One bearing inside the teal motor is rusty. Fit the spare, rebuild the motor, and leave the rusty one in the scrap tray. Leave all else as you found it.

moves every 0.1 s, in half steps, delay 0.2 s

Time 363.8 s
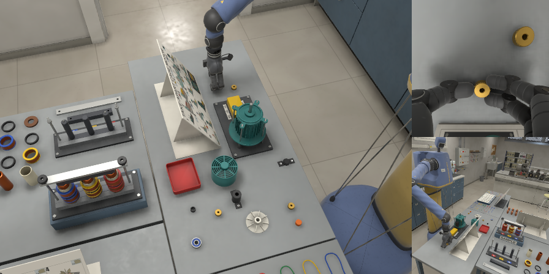C556 R510837558501600498525497403018t500478658i515519660m485519660e590682594

hold
hold
hold
hold
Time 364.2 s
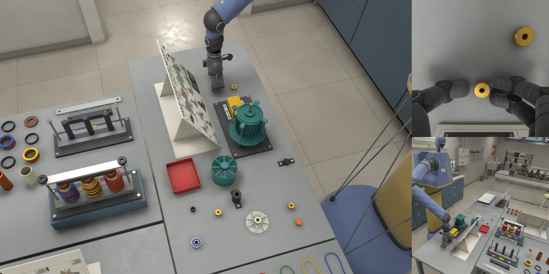C556 R510837558501600498525497403031t500472658i515526660m485526660e590682594

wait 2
R502478499
R502458499
R504442498
R503436497
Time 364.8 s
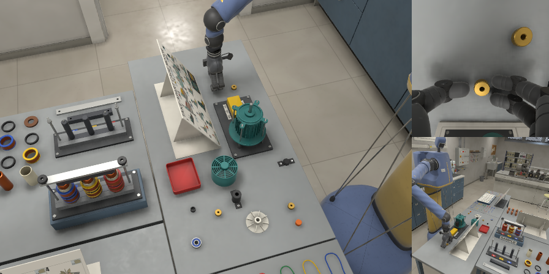C556 R510833558501600498525497403031t500472658i515526660m485526660e591681595

R501444497
R501458497
R501478497
hold
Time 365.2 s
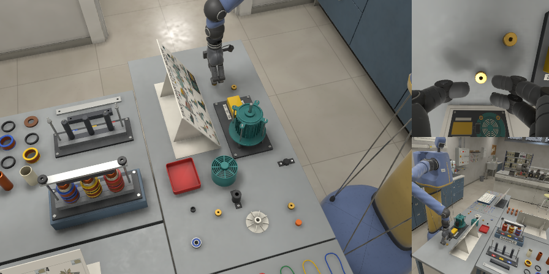C556 R511822558500600498525498403031t500472658i515526660m485526660e594676598

hold
hold
Rt500500501m500500501
R504496498t500493508i500507507m500507507
Rt500476517i500527517m500527517
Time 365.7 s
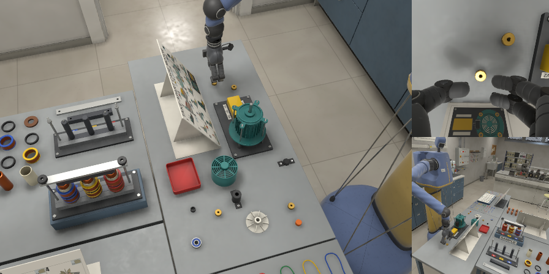C556 R510822558501600498525497403032t500472658i515526660m485526660e594676598

Rt500455520i500550519m500549519
Rt500450511i500555510m500555510
Rt500464502
Rt500477497i500519498m500519498
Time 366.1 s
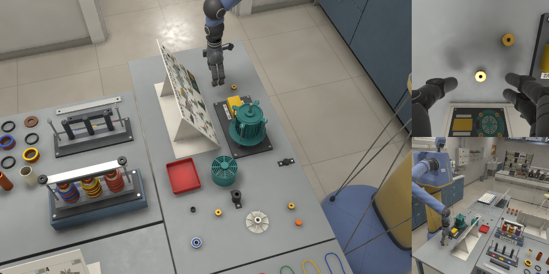C556 R510822558501600498525497403118t500431680i515572681m485572681e594676598

Ri500506499m500506499
hold
R504492498t500504500i500496500m500496500
R504474498t500512500i500488500m500488500e500488500
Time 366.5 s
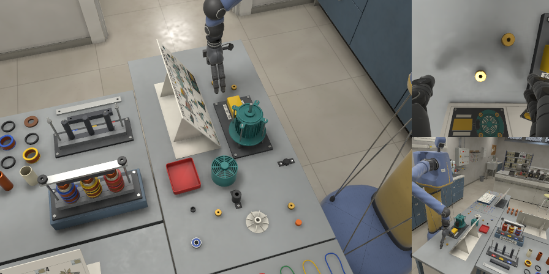C556 R510822558501600498525497403152t500408677i515591678m485591678e594676598

R503452497
R507426486t500510499i500490499m500490499
R515414472t500507499i500490499m500490499
R520408453t500506500i500491500m500491500
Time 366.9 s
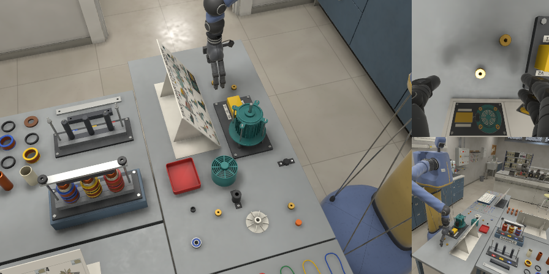C556 R511813557500600498525498403135t500420677i515578679m485578679e596672601

R525408440t500506500i500496500m500496500
R532416429t500498500i500498500m500498500e498474501
R533418422t500504502i500493501m500493501e494474496
R534426419t500502500i500498500m500498500e490482491
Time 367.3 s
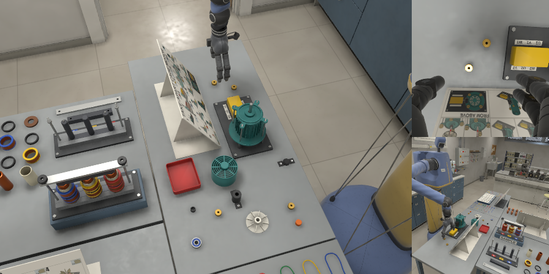C556 R516795546500600498525498403121t500427677i515570678m485570678e600666603

R537428416t500502500e486482486
R538434413t500508500i500495500m500495500e481480484
R539438411t500501499i500501499m500501499
R541442405502498499500t500506500i500496500m500496500
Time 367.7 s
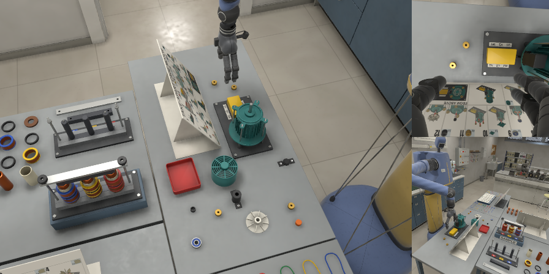C556 R523781529500600498525498403115t500429677i515567678m485567678e598662602

R544450407t500498499i500504500m500504500e466482470
R543452403i500503500m500503500e462460464
R543458403e459438456
R544470400e454452450
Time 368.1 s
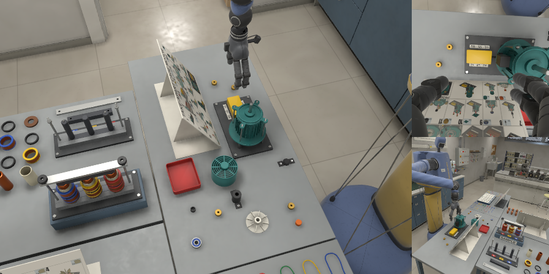C556 R531770510499600499526499403113t500432677i515567678m485567678e591656596

R545482399t500499500e454474450
R541506410e454498452
R534530426e459514456
R525554449e469526467
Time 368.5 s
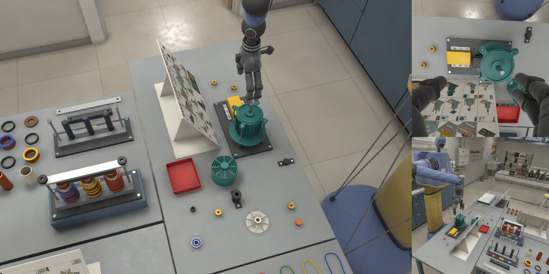C556 R540767490500600499526499403115t500430677i515568678m485568678e581649585

R514572471e478536479
R508580488e486546486
R505574496e492548497
R504568500e498552501
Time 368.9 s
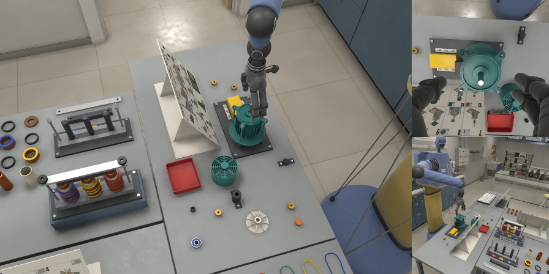C556 R543781483501600499526499403116t500430677i515568678m485568678e575655578

R503552501
R504540498
R501520497
R504514498
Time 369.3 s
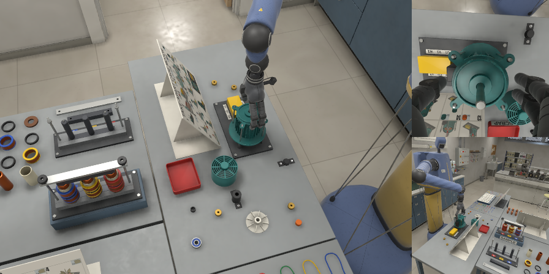C556 R543794483501600499526499403116t500430677i515568678m485568678e574663577

hold
hold
R502496499
Rt500505500i500496500m500496500
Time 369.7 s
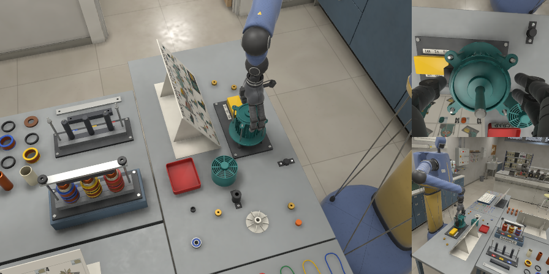C556 R543796483500600499526499403116t500430677i515568678m485568678e574664577

Rt500506500i500495500m500495500
R502496499t500505500
Ri500495500m500495500
Rt500501500i500495500m500495500
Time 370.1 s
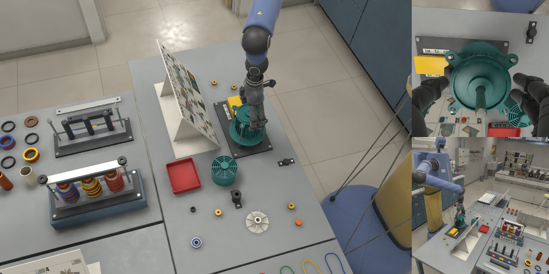C556 R543796483500600499526499403107t500435677i515564678m485564678e574664577

Rt500502500i500495500m500495500
Rt500503500i500495500m500495500
Rt500504500i500495500m500495500
Rt500504500i500499500m500501500
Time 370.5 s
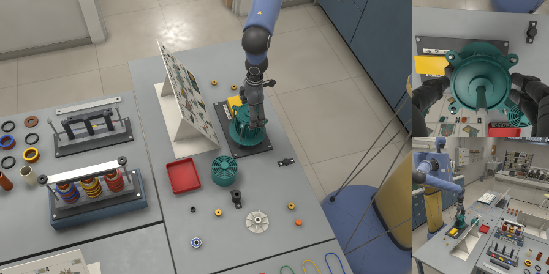C556 R543796483500600499526498403100t500437677i515559678m485560678e574664577

Rt500502500i500498500m500498500
Rt500508500i500493500m500493500
Rt500514500i500488500m500488500
Rt500515500i500487500m500487500
Rt500516500i500486500m500486500
Rt500516500
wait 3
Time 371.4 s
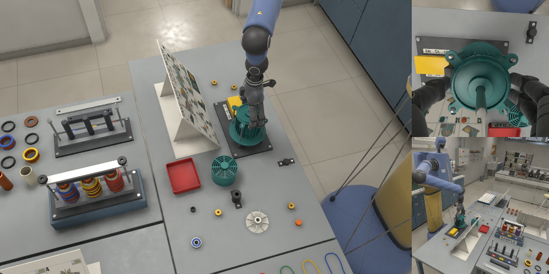C556 R543796483500600499526499403096t500439677i515557678m485557678e574664577

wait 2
R502492499
R502484499
R502472499
R502460499
R504454498
R503454497
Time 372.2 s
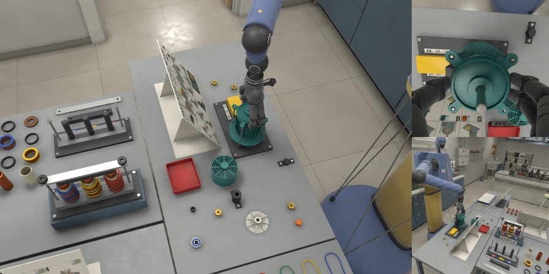C556 R543792483500600498526498403096t500439677i515557678m485557678e575662578

R501452497
R501452497e507478506
R501454497e506478504
R504456498e507480506
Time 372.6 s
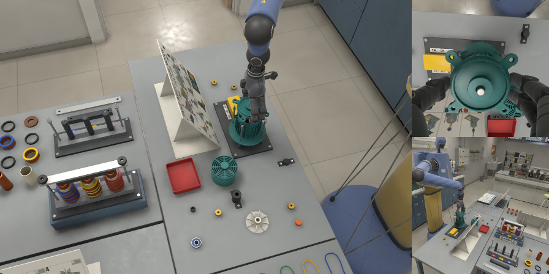C556 R543783483500600498526498403096t500439677i515557678m485557678e576658580

R504458498
R504462498
R504476498
hold
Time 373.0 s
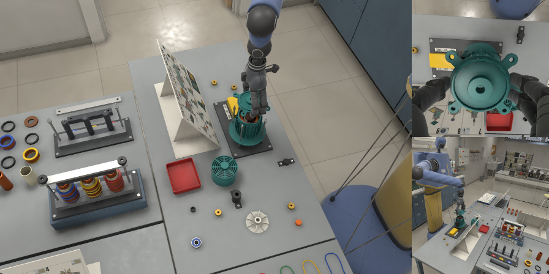C556 R543775483500600498526498403096t500439677i515557678m485557678e577654581

hold
R501496497
R501492497
R505476491
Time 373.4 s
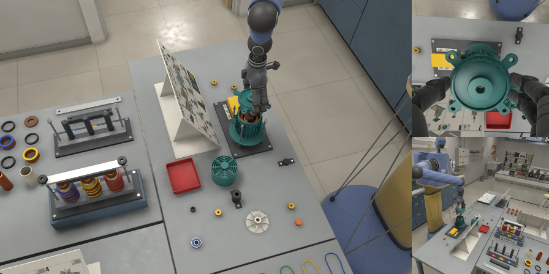C556 R543773483500600499526498403096t500439677i515557678m485557678e577654581

R509462479e495468489
R515464451e477450460
R522476422e461466442
R527496403e449488423
